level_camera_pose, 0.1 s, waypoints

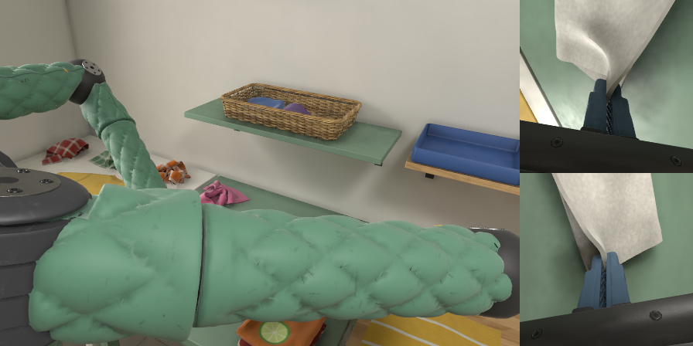R -21 726 851, -21 79 57, -1 -59 81, 3. L -238 727 829, -28 78 56, 13 61 -78, 3. Base. Camera 1558, 1 46 89, 100 -3 0
R495681463479579557499441581003 L441682457472578556513561422003 B500500500

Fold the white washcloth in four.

R495681463479579557499441581022 L441682457472578556513561422019
